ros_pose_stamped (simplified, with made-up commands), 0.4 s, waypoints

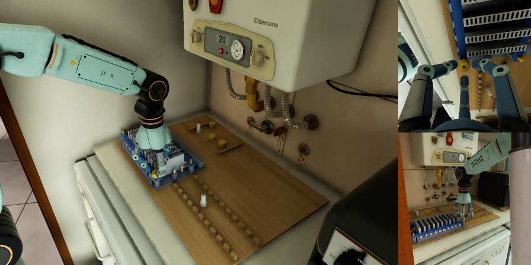R 374 37 80, 0 0 -100, 78 -63 0, 32, tips 0 -24 146, 21 12 147, -21 12 146. Base. Camera 119 -526 580, 50 69 -53, 82 -58 1
pose: {position: {x: 0.3736, y: 0.0374, z: 0.0800}, orientation: {x: 0.902, y: 0.433, z: -0.002, w: 0.001}}
gripper: {position: 0.0321}
thumb: {thumb_x: 0.0000, thumb_y: -0.0239, thumb_z: 0.1465}
index: {index_x: 0.0208, index_y: 0.0120, index_z: 0.1470}
middle: {middle_x: -0.0211, middle_y: 0.0120, middle_z: 0.1465}
base: {forward: 0.0000, left: 0.0000, turn_left: 0.000}

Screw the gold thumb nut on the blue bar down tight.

pose: {position: {x: 0.3715, y: 0.0391, z: 0.0654}, orientation: {x: 0.902, y: 0.433, z: -0.003, w: 0.001}}
gripper: {position: 0.0317}
thumb: {thumb_x: 0.0000, thumb_y: -0.0236, thumb_z: 0.1464}
index: {index_x: 0.0207, index_y: 0.0119, index_z: 0.1471}
middle: {middle_x: -0.0215, middle_y: 0.0118, middle_z: 0.1466}
base: {forward: -0.0001, left: -0.0001, turn_left: 0.000}
